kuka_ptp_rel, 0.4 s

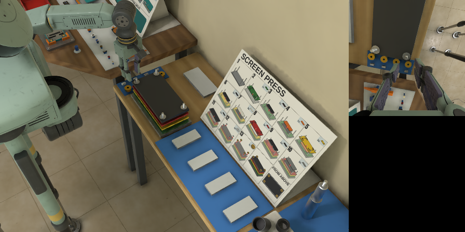R joints -94 102 71 128 69 97 41, 539 164 121, 0 0 -100, -98 -22 0, 37. Torso joints 530. Camera 154 -799 1099, 32 55 -77, 86 -51 -1

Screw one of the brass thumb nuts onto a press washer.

PTP_REL {A1 -3.85, A2 -2.92, A3 7.03, A4 1.58, A5 6.56, A6 -3.66, A7 -6.17}
GRIP(38.7)
